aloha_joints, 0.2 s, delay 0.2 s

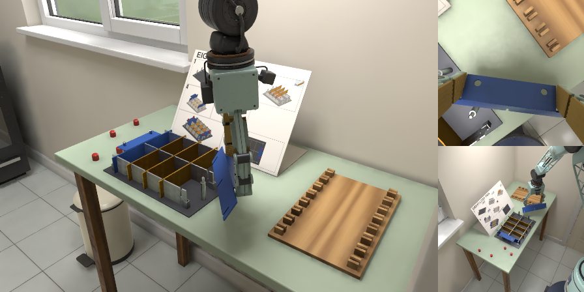R joints 33 37 110 -2 29 14, 650 -408 124, 5 -6 -100, -70 -71 1, 135. Torso joints 150. Base. Camera 106 -791 542, 69 55 -47, 62 -78 -1
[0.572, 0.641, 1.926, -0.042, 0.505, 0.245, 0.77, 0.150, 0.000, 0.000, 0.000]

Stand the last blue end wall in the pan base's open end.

[0.497, 0.601, 2.026, -0.301, 0.345, 0.767, 0.68, 0.150, 0.000, 0.000, 0.000]
